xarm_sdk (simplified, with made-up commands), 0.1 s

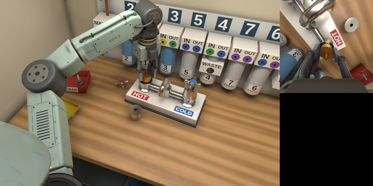R 779 0 115, 0 0 -100, -79 62 0, 39. Camera 154 -195 689, 65 23 -72, 34 -94 1
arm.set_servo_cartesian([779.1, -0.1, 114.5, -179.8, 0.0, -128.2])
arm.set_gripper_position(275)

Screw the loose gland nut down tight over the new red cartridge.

arm.set_servo_cartesian([780.5, 1.3, 108.6, -179.8, 0.0, -158.7])
arm.set_gripper_position(210)
